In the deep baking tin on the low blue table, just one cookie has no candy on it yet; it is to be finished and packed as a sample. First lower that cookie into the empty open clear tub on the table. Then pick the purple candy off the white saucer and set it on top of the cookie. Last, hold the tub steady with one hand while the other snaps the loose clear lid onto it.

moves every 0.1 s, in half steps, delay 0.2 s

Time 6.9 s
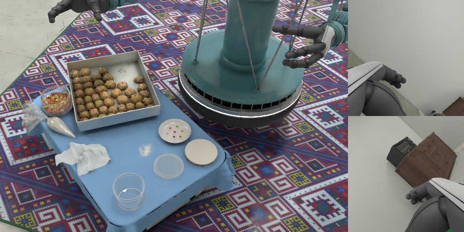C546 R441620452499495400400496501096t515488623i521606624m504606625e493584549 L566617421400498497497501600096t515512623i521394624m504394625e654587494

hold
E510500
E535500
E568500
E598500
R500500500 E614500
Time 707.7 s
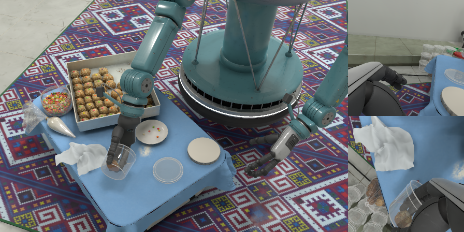C546 R463692391470532410510595530031t515524624i521570625m504570626e505613477 L561705408427566518524500597095t515508624i521398625m504398626e626613446

R500502500514500495500e489498491
R501502502508500497500
hold
hold
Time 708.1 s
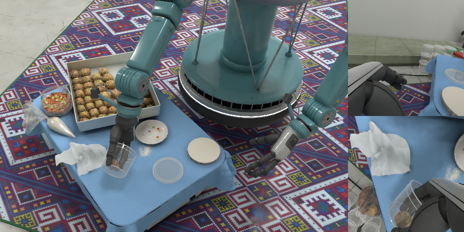C546 R463693391472542414513591540031t515524624i521570625m504570626e503613476 L561705408427566518524500597095t515508624i521398625m504398626e626613446

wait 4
Rt501505499
Ri500497499
hold
Rt500505499
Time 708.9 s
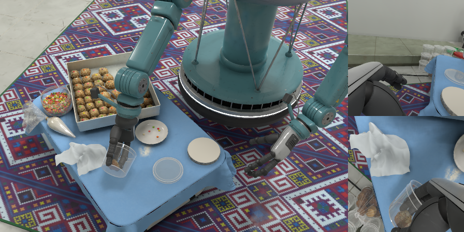C546 R463693391472542414513591540030t516525624i521570625m504570626e503613476 L561705408427566518524500597095t515508624i521398625m504398626e626613446

Rm500496499
hold
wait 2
Ri500498500
hold
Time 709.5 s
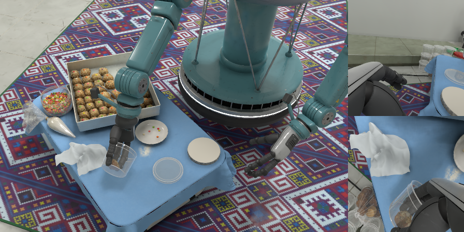C546 R463693391472542414513591540030t516524624i521569625m504570625e503613476 L561705408427566518524500597095t515508624i521398625m504398626e626613446

hold
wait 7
R500500497
R502500496502498499500e486500501
R505500496504494499500e479502505
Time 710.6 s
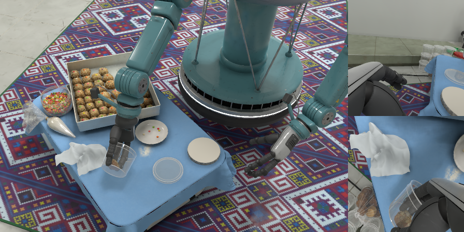C546 R463693391472542414513591540030t516524624i522570625m504570625e503613476 L561705408427566518524500597095t515508624i521398625m504398626e626613446

R506500501504490499500
R508498501506486498500e477504509
R510498500508482497500e468502511
R511498502510480497500e470500507
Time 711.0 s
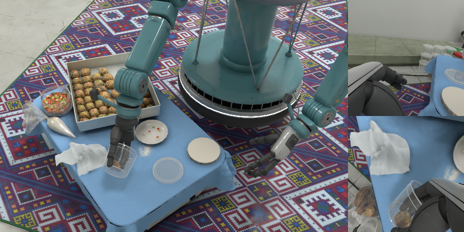C546 R465693391476545414512589543030t516524624i522570625m504570625e499613477 L561705408427566518524500597095t515508624i521398625m504398626e626613446

R516498501510478497500
R518496501512474499500
R521498502514470499500
R524498502514466499500t499505499
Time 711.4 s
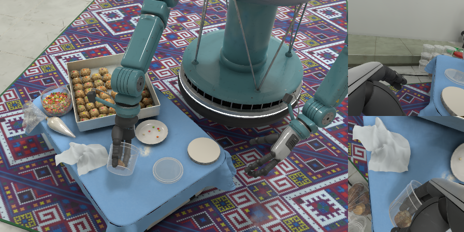C546 R468693391490551415506586551030t516524624i522570625m504570625e494613478 L561705408427566518524500597095t515508624i521398625m504398626e626613446

R524498502517466500500
R525498504516466501500
R528498504517466503500
R526498506515464504500
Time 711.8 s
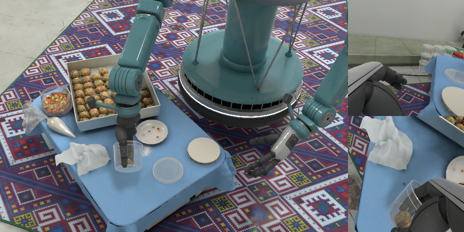C546 R474693392510561421493579561030t516524624i522570625m504570626e491613476 L561705408427566518524500597095t515508624i521398625m504398626e626613446

R525498504515464504500
R526498506515466504500
R528498504515466507500t500506499
R528500507515466507500
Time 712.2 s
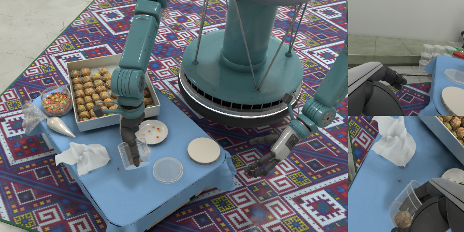C546 R480693394527570434474572565030t515524624i522570625m504570626e490612473 L561705408427566518524500597095t515508624i521398625m504398626e626613446

R528500507513466508500e492496486
R529500509511466509500
R529500509513464511500
R528500507513464511500
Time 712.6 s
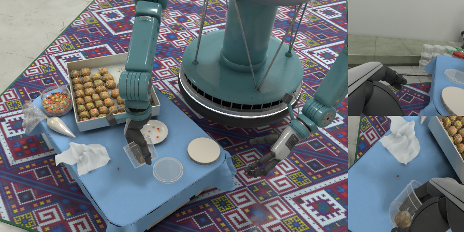C546 R486693396538578449454563563030t515524624i522570625m504570626e489611470 L561705408427566518524500597095t515508624i521398625m504398626e626613446

R527502510510466510500
R528502512510466510500
R528502512508466511500
R527502510508466511500t501505499
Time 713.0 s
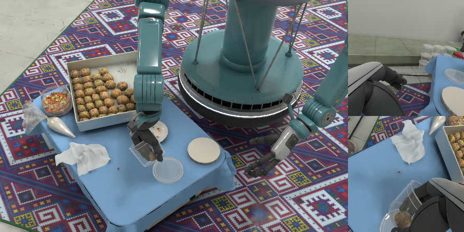C546 R493693399542584466435554553030t515524624i522570625m504570626e490610468 L561705408427566518524500597095t515508624i521398625m504398626e626613446

R527504513508466514500
R527504513508466514500
R528504514505466514500i499497499
R527502513504466512500t499505499
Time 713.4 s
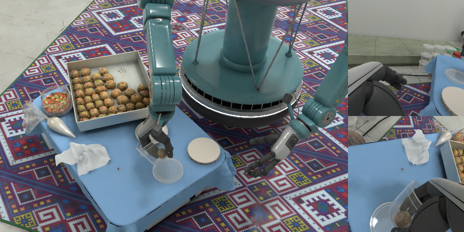C546 R498694402540590482418544538030t516524624i522570625m504570626e493610467 L561705408427566518524500597095t515508624i521398625m504398626e626613446

R527504513504466512500
R525504514502466513500
R525504517502466513500t500506499i500498500
R525504517501466514500
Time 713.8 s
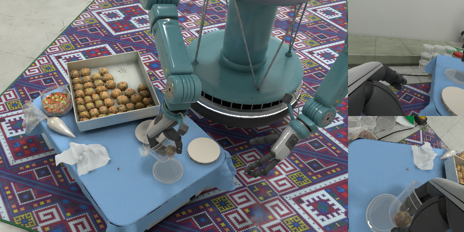C546 R504695405534594495408535517030t516524624i521569625m504570625e495611468 L561705408427566518524500597095t515508624i521398625m504398626e626613446

R523506515501464514500e499502508
R523504515499464513500
R521504515499466513500
R523504518497466512500
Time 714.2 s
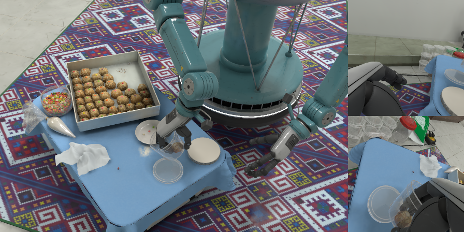C546 R508696409524597503403525492030t516524624i521570625m504570626e495612470 L561705408427566518524500597095t515508624i521398625m504398626e626613446

R520506517497466512500
R520506517497466512500
R521506515495466511500
R519506516495466511500
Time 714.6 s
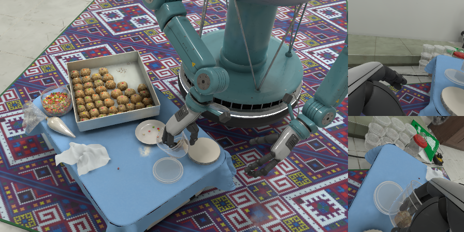C546 R512697412514599506407515468030t516524624i521570625m504570626e496613474 L561705408427566518524500597095t515508624i521398625m504398626e626613446

R517506517493466510500
R519504516493466510500
R517504517493466510500
R516506515493466508500
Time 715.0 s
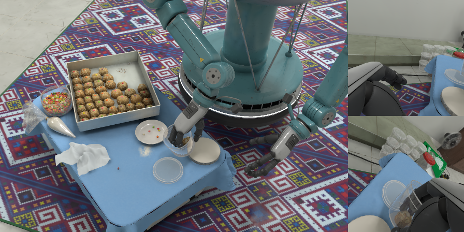C546 R516698416504600504417506445030t516524624i521570625m504570626e494613478 L561705408427566518524500597095t515508624i521398625m504398626e626613446

R516506515493466508500e481500511
R515504514491466509500e481498509
R515504514490466507500e483498510
R516506515491466504500
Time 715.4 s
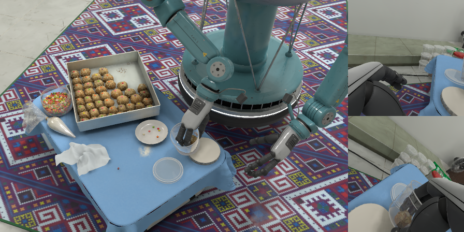C546 R520700419497600499433497425030t516524624i521570625m504570626e491613481 L561705408427566518524500597095t515508624i521398625m504398626e626613446

R515506514491466504500
R514506512491466504500
R514504512491466504500
R514506512491466504500
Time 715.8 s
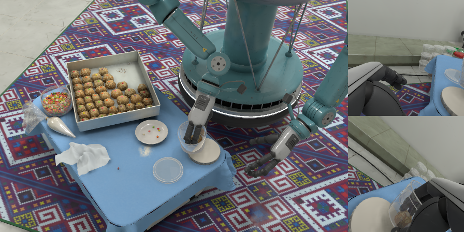C546 R523701421494599491454489412030t516524624i521570625m504570626e488613483 L561705408427566518524500597095t515508624i521398625m504398626e626613446

R513508511492466503500
R513510511491466501500
R511510512491466501500
R513510511493466500500
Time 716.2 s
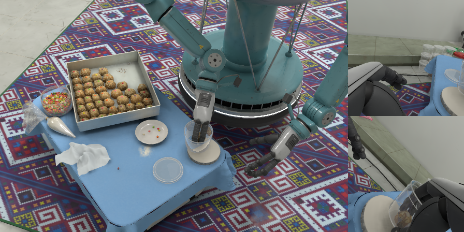C546 R526702423495598483478482404030t516524624i521570625m504570626e484613484 L561705408427566518524500597095t515508624i521398625m504398626e626613446

R511508509494468499500
R509508509494472499500
R508506507494476499500
R508506504496480501500
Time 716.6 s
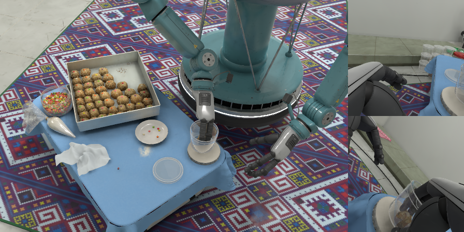C546 R528704425499597477502477403030t516524624i521570625m504570626e481612484 L561705408427566518524500597095t515508624i521398625m504398626e626613446

R505504504497482500500
R505504504499486498500
R504502502499490498500
R504500502500494500500
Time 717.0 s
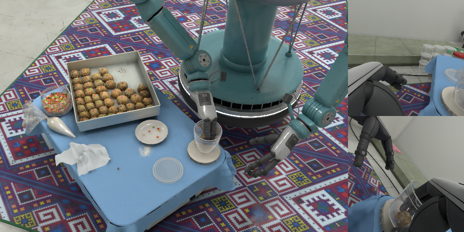C546 R530705426503597474516474405030t516524624i521570625m504570626e480612483 L561705408427566518524500597095t515508624i521398625m504398626e626613446

R501500502500496500500
hold
hold
hold
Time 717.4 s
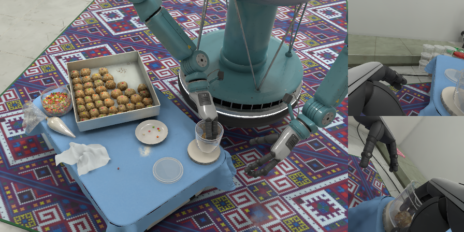C546 R531705427504597474520474406030t516524624i521570625m504570626e479611483 L561705408427566518524500597095t515508624i521398625m504398626e626613446

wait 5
Ri500497499
hold
hold
hold
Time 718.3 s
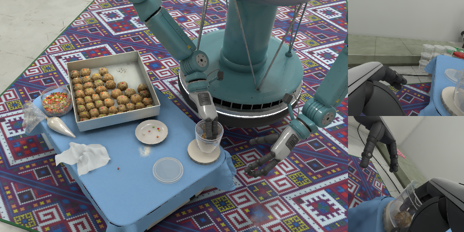C546 R531705427504597474520474406030t516524624i521569625m504570626e479611483 L561705408427566518524500597095t515508624i521398625m504398626e626613446

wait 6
Ri499498500
hold
hold
hold
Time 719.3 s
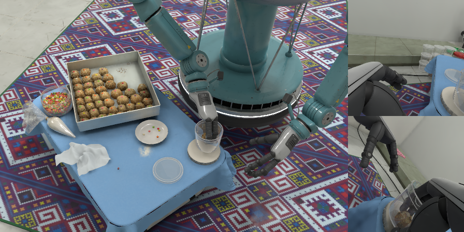C546 R531705427504597474520474406030t516524624i521570625m504570626e479611483 L561705408427566518524500597095t515508624i521398625m504398626e626613446

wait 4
R500502500
R501504502
R501506502
R500508500
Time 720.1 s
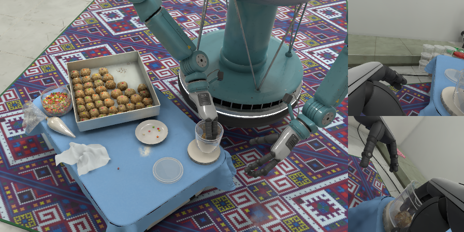C546 R531706427504597474520474406030t516524624i521570625m504570626e480611482 L561705408427566518524500597095t515508624i521398625m504398626e626613446

R500508500t499506499
R500506500
R500506500
R500504500
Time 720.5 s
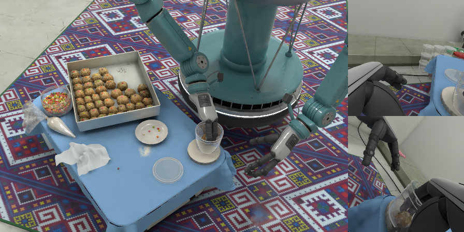C546 R531707427504597474520474406030t515524624i521570625m504570626e481612482 L561705408427566518524500597095t515508624i521398625m504398626e626613446

R500502500t500506499
R500502500
hold
hold
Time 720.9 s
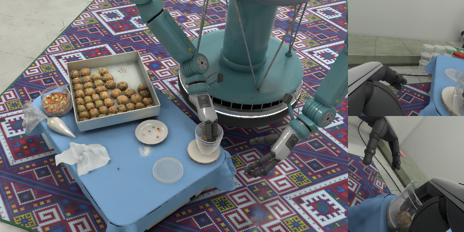C546 R531708427504597474520474406030t515524624i521570625m504570626e482612482 L561705408427566518524500597095t515508624i521398625m504398626e626613446

hold
Rt500504500m500497499
Rt500502500i500499500m500499500
Rt500499500i500501500m500501500
Ri500502500
Rt500498500i500502500m500502500
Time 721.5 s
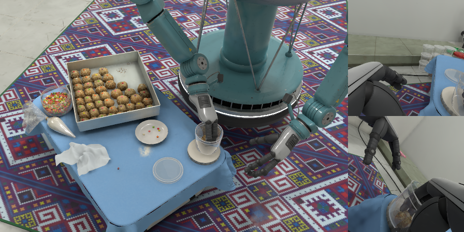C546 R531708427504597474520474406031t515524625i521570625m504570626e482612482 L561705408427566518524500597095t515508624i521398625m504398626e626613446

Rt500498500i500503500m500503500
Rt500497500i500503500m500504500
hold
hold
hold
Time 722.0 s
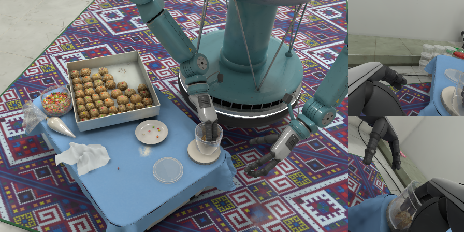C546 R531708427504597474520474406038t515521625i521573625m504574626e482612482 L561705408427566518524500597095t515508624i521398625m504398626e626613446

hold
Rm501499500
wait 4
R498496501
R498492501
R497490500
R497488500
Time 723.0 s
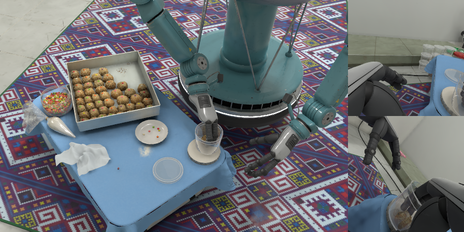C546 R531707427504597474520474406040t515519625i521574625m505574626e481612482 L561705408427566518524500597095t515508624i521398625m504398626e626613446

R497492500
R499494498
R499498496
R500498493
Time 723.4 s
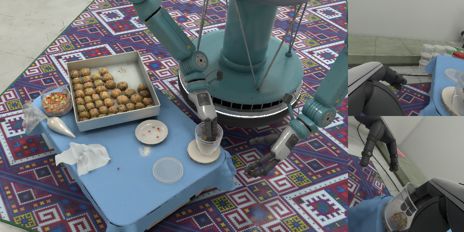C546 R530705427504597474520474406040t515519625i521574625m505574626e479611483 L561705408427566518524500597095t515508624i521398625m504398626e626613446

R501500492
R503500490
R503500490
R503500490
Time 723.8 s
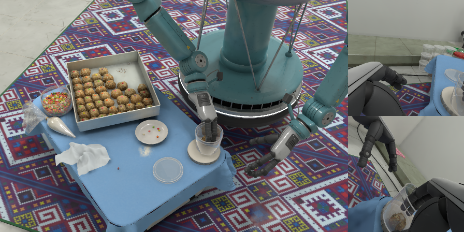C546 R530705425504597474520474406040t515519625i521574625m505574626e479611482 L561705408427566518524500597095t515508624i521398625m504398626e626613446

R502500489
R502500489
R502500489
R503500488
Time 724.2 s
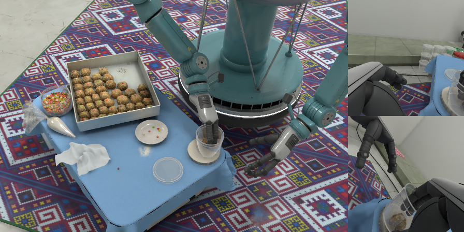C546 R531705423504597474520474406040t515519625i521574625m505574626e480611481 L561705408427566518524500597095t515508624i521398625m504398626e626613446

R503500490
R502500493
R501500494
hold
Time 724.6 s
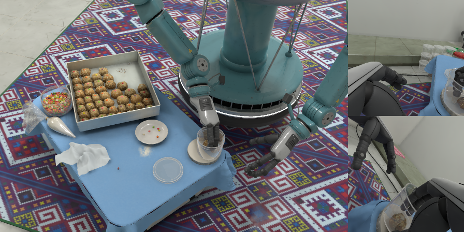C546 R531705421504597474520474406040t515519625i521574625m505574626e481611480 L561705408427566518524500597095t515508624i521398625m504398626e626613446

R500498500
R500498503
R498496507
R498492507
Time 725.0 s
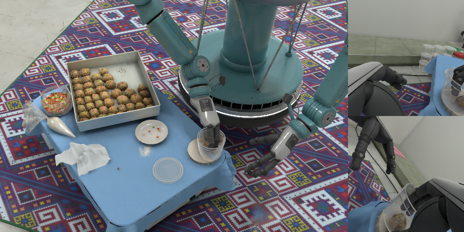C546 R531705421504597474520474406040t515519625i521574625m505574626e481611480 L561705408427566518524500597095t515508624i521398625m504398626e626613446

hold
hold
hold
R501494502
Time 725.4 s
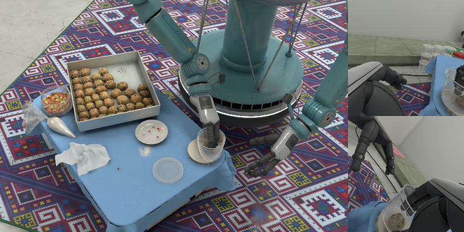C546 R531704421504597474520474406040t515519625i521574625m505574626e480611480 L561705408427566518524500597095t515508624i521398625m504398626e626613446

R500486503
R500474503e474494502
R500464503e467492502
R498450504e460488507
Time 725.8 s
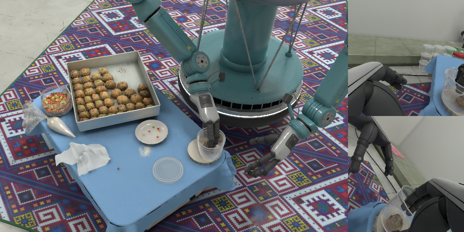C546 R531701422504597474520474406040t515519625i521574625m505574626e477611481 L561705408427566518524500597095t515508624i521398625m504398626e626613446

R496440505e457484509
R483444500504504499500
R468454496510508500500
R455468493513510501500
